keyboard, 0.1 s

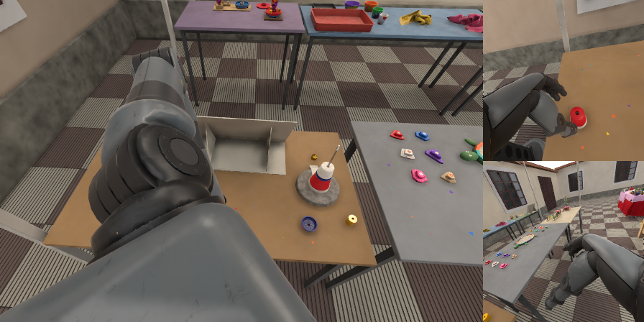R 503 404 -161, 7 67 74, 100 -6 -4, 96, tips 17 -13 122, 29 106 124, 6 107 125, -18 107 121. L -235 693 273, -13 91 39, 95 -1 33, 62, tips 17 -7 124, 27 -86 125, 6 -86 125, -13 -40 66. Base. Head 56 52. Camera 777, 0 79 62, 100 0 0

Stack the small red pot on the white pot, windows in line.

L> a1 f3 w2 x2 thumb 0 -2 0 index 0 2 0 middle 0 3 0
